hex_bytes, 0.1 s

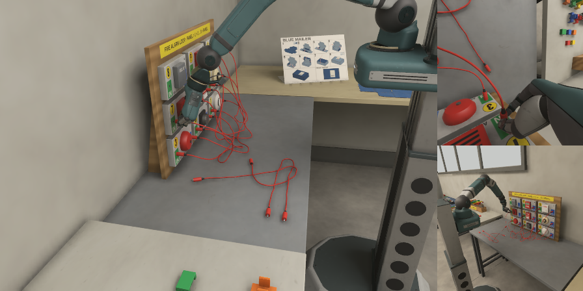R -146 433 1060, -54 66 53, -8 58 -81, 2, tips 16 34 124, 16 58 126, 6 44 65. Base. Camera 1442, -2 45 89, 100 4 0

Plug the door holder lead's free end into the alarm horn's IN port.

800800800800800800FF07FB8177F58007E37F480080C7EE800800800
